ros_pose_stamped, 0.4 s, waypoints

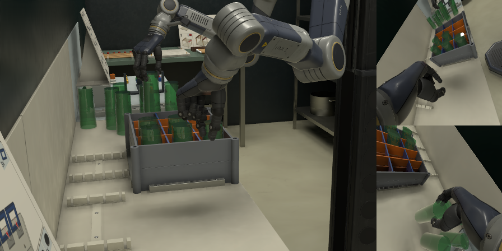R 512 -227 189, 0 0 -100, 77 64 0, 42, tips 15 17 124, 24 75 125, 6 75 125, -10 41 58, -21 40 52. L 465 455 192, 0 0 -100, -42 91 0, 5, tips 15 -32 124, 16 -61 125, 6 -43 74, -10 -40 66, -21 -39 60. Base. Camera 653 1382 475, -15 -95 -27, -99 17 -3
right_pose: {position: {x: 0.5115, y: -0.2267, z: 0.1895}, orientation: {x: 0.422, y: 0.906, z: -0.001, w: 0.002}}
right_gripper: {position: 0.0424}
right_thumb: {thumb_x: 0.0153, thumb_y: 0.0173, thumb_z: 0.1242}
right_index: {index_x: 0.0240, index_y: 0.0748, index_z: 0.1251}
right_middle: {middle_x: 0.0057, middle_y: 0.0747, middle_z: 0.1252}
right_ring: {ring_x: -0.0097, ring_y: 0.0406, ring_z: 0.0577}
right_little: {little_x: -0.0214, little_y: 0.0401, little_z: 0.0522}
left_pose: {position: {x: 0.4651, y: 0.4551, z: 0.1921}, orientation: {x: -0.216, y: 0.976, z: -0.001, w: 0.000}}
left_gripper: {position: 0.0054}
left_thumb: {thumb_x: 0.0151, thumb_y: -0.0320, thumb_z: 0.1237}
left_index: {index_x: 0.0158, index_y: -0.0614, index_z: 0.1251}
left_middle: {middle_x: 0.0061, middle_y: -0.0435, middle_z: 0.0739}
left_ring: {ring_x: -0.0100, ring_y: -0.0404, ring_z: 0.0658}
left_little: {little_x: -0.0214, little_y: -0.0388, little_z: 0.0596}
base: {forward: 0.0000, left: 0.0000, turn_left: 0.000}

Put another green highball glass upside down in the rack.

right_pose: {position: {x: 0.4927, y: -0.1604, z: 0.2555}, orientation: {x: 0.422, y: 0.907, z: -0.002, w: 0.001}}
right_gripper: {position: 0.0277}
right_thumb: {thumb_x: 0.0160, thumb_y: 0.0373, thumb_z: 0.1202}
right_index: {index_x: 0.0229, index_y: 0.0642, index_z: 0.1232}
right_middle: {middle_x: 0.0055, middle_y: 0.0653, middle_z: 0.1228}
right_ring: {ring_x: -0.0106, ring_y: 0.0422, ring_z: 0.0561}
right_little: {little_x: -0.0216, little_y: 0.0419, little_z: 0.0506}
left_pose: {position: {x: 0.4650, y: 0.4554, z: 0.1919}, orientation: {x: -0.216, y: 0.976, z: -0.001, w: 0.000}}
left_gripper: {position: 0.0051}
left_thumb: {thumb_x: 0.0151, thumb_y: -0.0318, thumb_z: 0.1237}
left_index: {index_x: 0.0149, index_y: -0.0604, index_z: 0.1249}
left_middle: {middle_x: 0.0065, middle_y: -0.0435, middle_z: 0.0734}
left_ring: {ring_x: -0.0100, ring_y: -0.0403, ring_z: 0.0658}
left_little: {little_x: -0.0214, little_y: -0.0389, little_z: 0.0592}
base: {forward: 0.0001, left: 0.0000, turn_left: 0.000}
